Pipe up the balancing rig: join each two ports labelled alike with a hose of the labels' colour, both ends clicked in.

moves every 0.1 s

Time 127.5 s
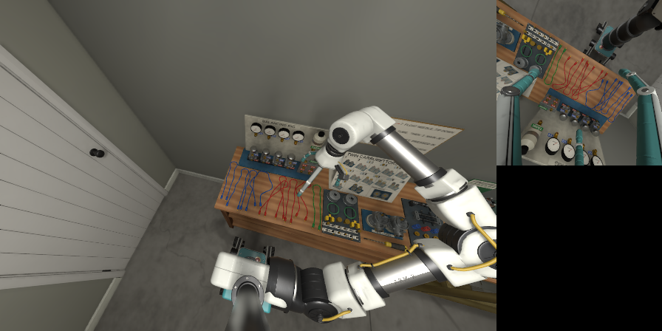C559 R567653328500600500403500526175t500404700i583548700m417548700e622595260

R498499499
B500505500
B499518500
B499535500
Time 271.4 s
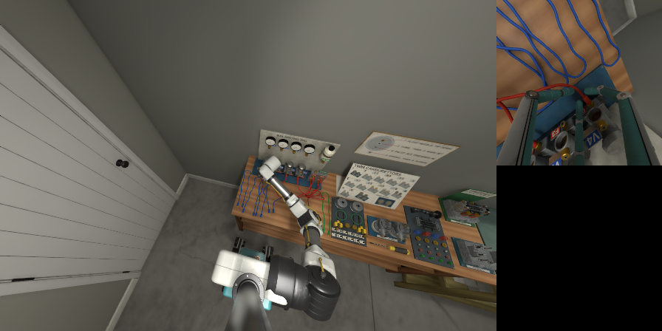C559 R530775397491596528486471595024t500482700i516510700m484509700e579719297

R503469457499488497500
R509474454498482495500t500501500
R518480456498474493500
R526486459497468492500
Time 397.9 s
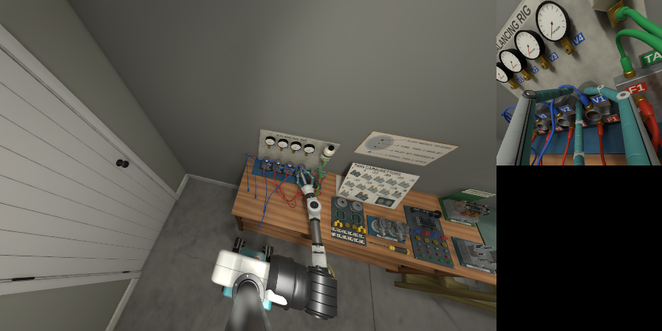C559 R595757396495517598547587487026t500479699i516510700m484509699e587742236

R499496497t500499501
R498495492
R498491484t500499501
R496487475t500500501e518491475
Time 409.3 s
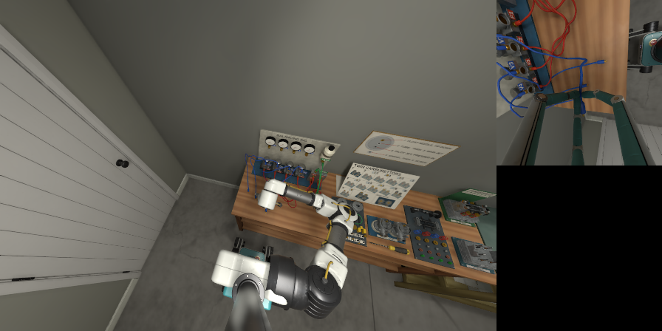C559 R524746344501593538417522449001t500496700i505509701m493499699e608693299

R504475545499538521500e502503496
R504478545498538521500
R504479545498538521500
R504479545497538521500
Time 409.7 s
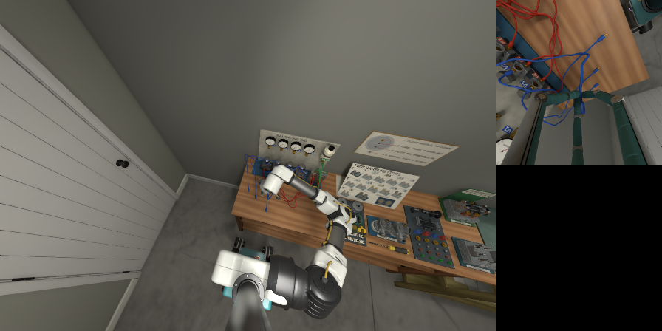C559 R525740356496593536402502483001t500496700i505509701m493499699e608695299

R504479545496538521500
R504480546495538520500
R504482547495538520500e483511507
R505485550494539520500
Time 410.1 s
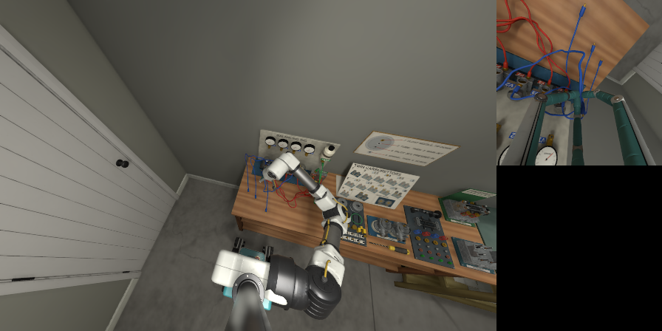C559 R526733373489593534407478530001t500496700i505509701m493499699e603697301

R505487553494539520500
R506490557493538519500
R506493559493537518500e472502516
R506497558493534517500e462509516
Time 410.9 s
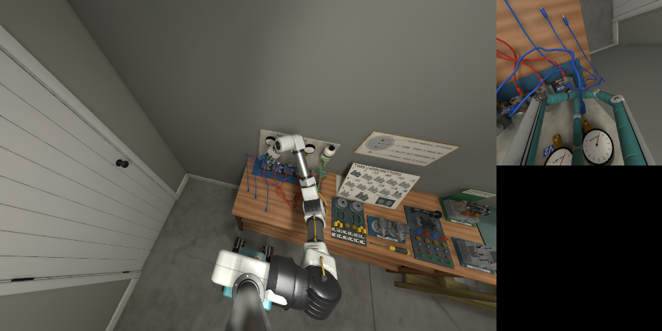C559 R530732405478593531457463582001t500496700i505509701m493499699e581703310

R504515523499510504500
R503512516500506502500
R502509510500504501500
R501504506
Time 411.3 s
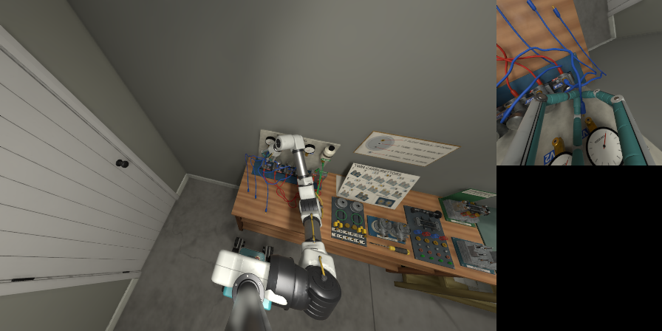C559 R532737412478592531467463587001t500496700i505509701m493499699e577704311

hold
hold
hold
hold
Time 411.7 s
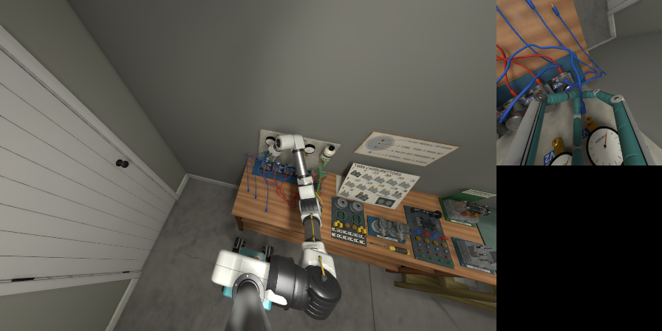C559 R532737412478592531467463587001t500496700i505509701m493499699e577703311

hold
hold
hold
R498498499
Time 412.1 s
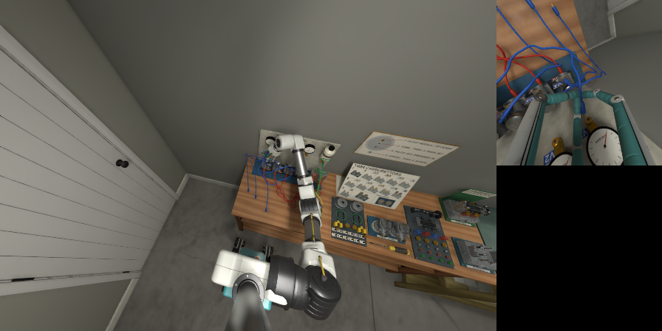C559 R532737412478592531467463587001t500496700i505509701m493499699e577703311

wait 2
R497499502
R497500505
R496500510
R496501513
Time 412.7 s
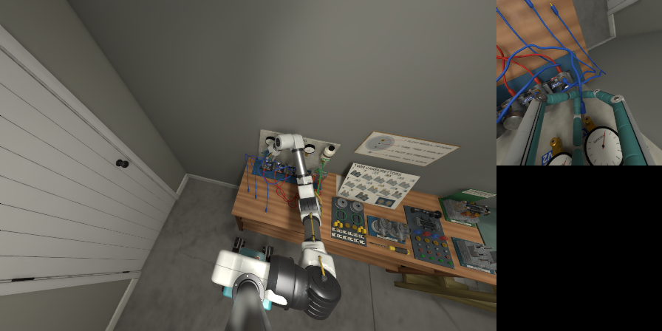C559 R531737414478592531467463587001t500496700i505509701m493499699e576702312

R497501512
R499501509
R500501506
R500502504
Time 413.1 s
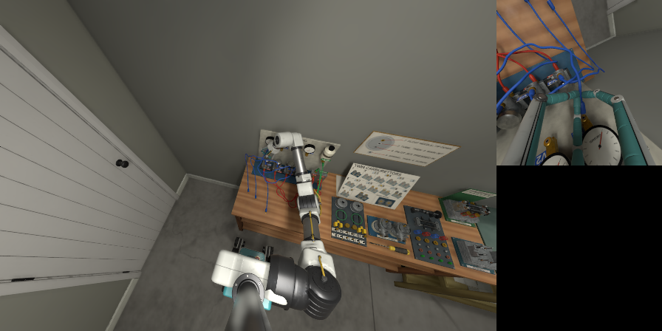C559 R531738417478592531467463587001t500496700i505509701m493499699e574700314

R500502503
R500502503
R500502503
R500501504
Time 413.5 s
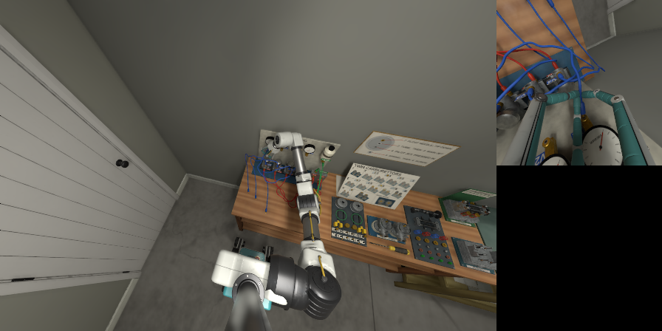C559 R532739419478592531467463587001t500496700i505508701m494498699e574700314

R501499503
R502496502
R504494501
R505493500
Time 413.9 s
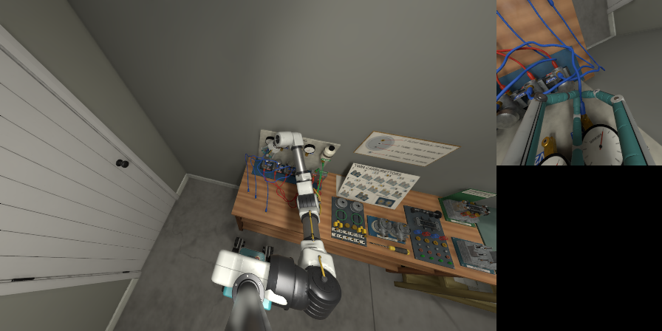C559 R532739419478592531467463587001t500495700i505508701m494498699e574699315

R505492501
R505491501t500528487
R506491501
R506491502
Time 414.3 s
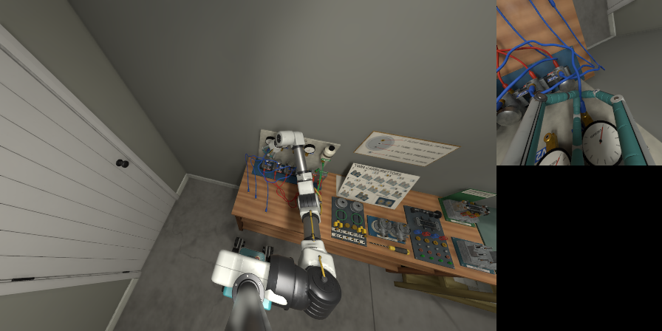C559 R534737419477592531467463587001t500495700i505508701m494497699e575698315

R506492502
R505494502
R504496502
hold
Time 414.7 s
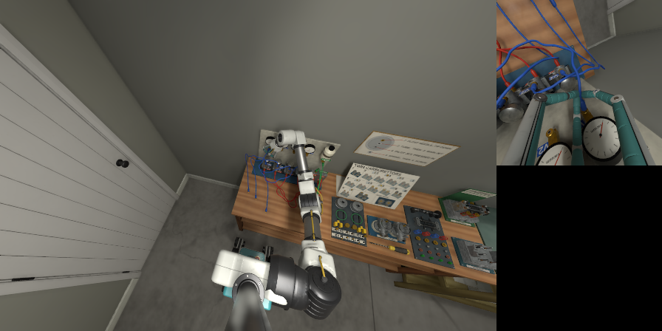C559 R535736419477592531467463587001t500495700i505508701m494497699e576698316

hold
hold
R502498504t500529486i465475479m534487482
R503499506t500530486i464474478m535486481
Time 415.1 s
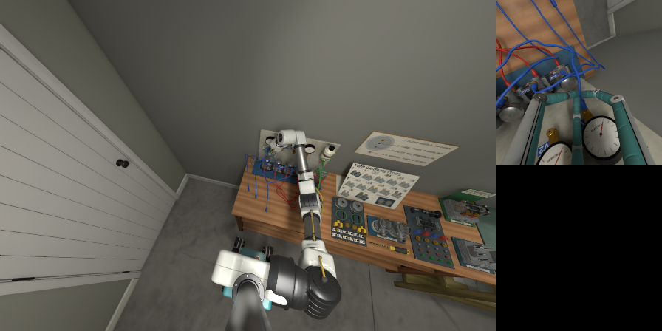C559 R535735419477592531467463587001t500495700i505508701m494497699e576697316

R504499509i463474478
R504499512
R504497515
R503497517t500532485
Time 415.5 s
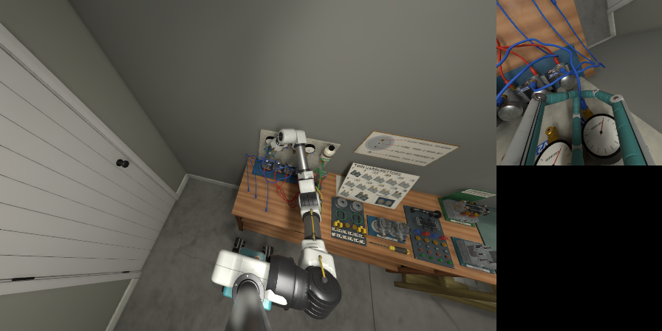C559 R536736422477593530467463587002t500494700i505506701m494496699e575696317

R503497515m535487481
R503497515
hold
hold
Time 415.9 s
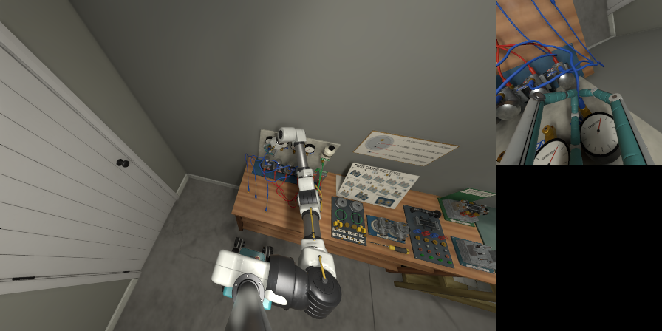C559 R536735424477593529467464587004t500490701i506502700m494491698e574693320

hold
hold
hold
R502498506
R500499500
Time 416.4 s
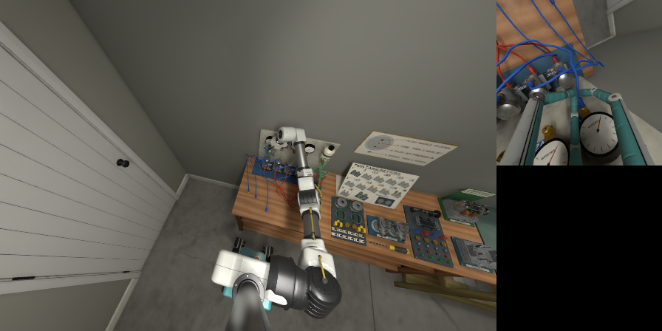C559 R536735424477593530467464587005t500490701i506501700m494491698e574693320

R498499495
R497499491i463481479m534491483
R497499492t500525489i473486485m525496488
R497499494t500505496i494497495m504504497
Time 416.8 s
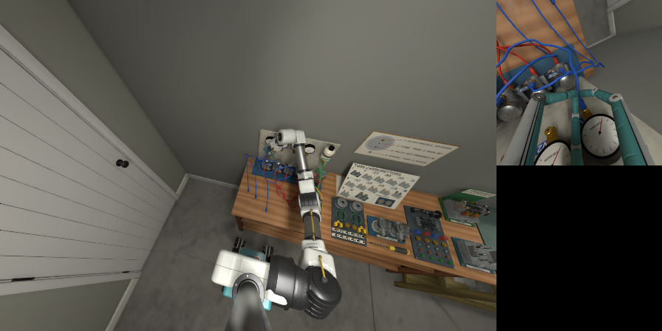C559 R535736420478592531467463587002t500493700i506504700m494494698e575696316

Rt500492499i508504499m491511501
R497497496t500489500i510505500m490512502
R497495495t500489501i511505502m490514503
R498491493t500495500i504502501m493515502
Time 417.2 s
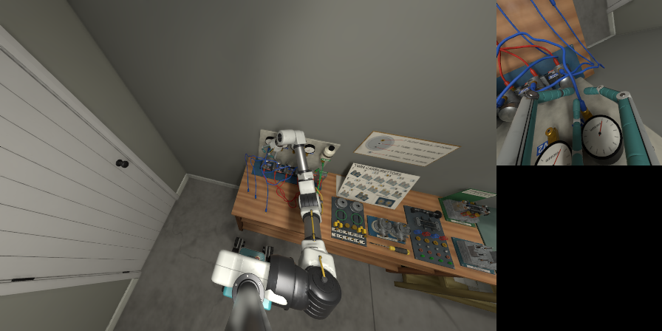C559 R534735419478592531467463587023t500481700i516509700m484503699e575697315

R498485488t500501500m496513501
R497478482t500502500m498512501
R495473472500498499500m501510501
R494471464500495498500m503498500e510508492
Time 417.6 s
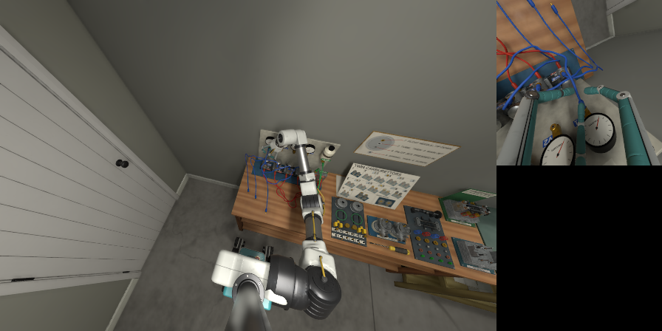C559 R534730415478592531467462587027t500482699i516509700m481516700e578698314

R493473458500489496500m503494500e510508491
R493477456501484494500m503493499
R494485458501477491500
R496493461501471489500
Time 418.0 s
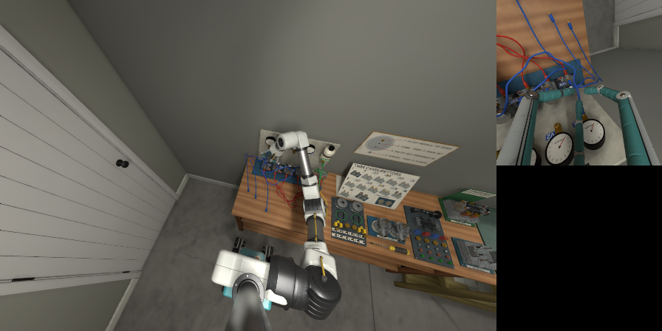C559 R532723400479593529449464578023t500482699i516509700m485509699e581701311

R498499465501466488500
R499502467501462488500e522492496
R499504468501460488500e527486496
R499504469501460489500e534477497
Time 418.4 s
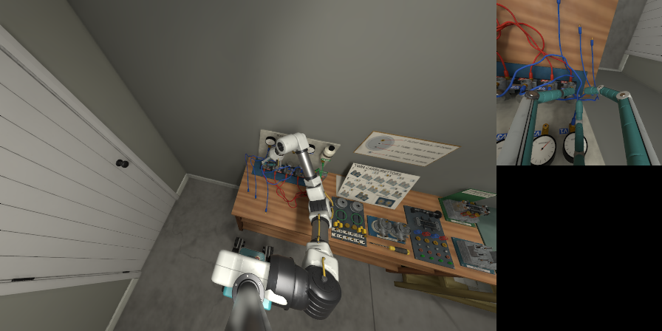C559 R532723389481596522418472550023t500482699i516509700m485509699e588699309

R499505469500460489500e537469497
R500505469500460490500e537465497
R500506469499459491500e532469496
R500506468499459492500e527471496
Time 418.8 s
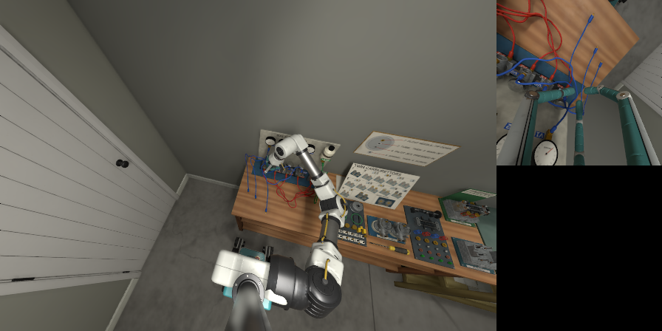C559 R532725379484598515402482509023t500482699i516509700m485509699e599690308

R500506468499459493500e521478496
R499506469499459493500e516486495
R499506469499459494500e512491495
R499506469499459494500e513486496
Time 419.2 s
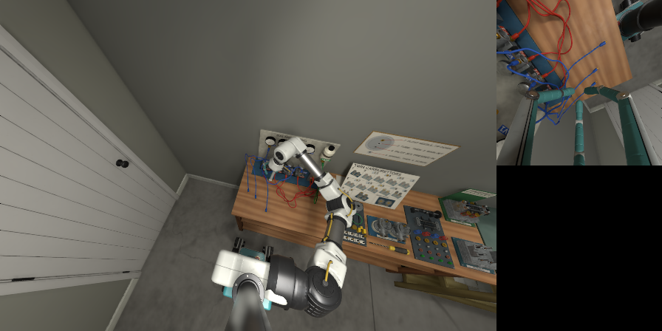C559 R533728369486599508407490465023t500482699i516509700m485509699e604684307

R499507469498458495500e513486496
R500509469498458496500
R500515469497458497500
R500523469497459497500
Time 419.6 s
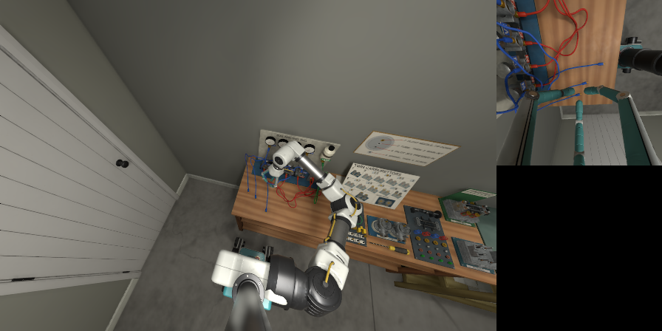C559 R533731359489599500431493428023t500482699i516509700m485509699e608680306

R499534469497458498500
R499543469497458499500
R499553469497458500500
R500559469497459501500
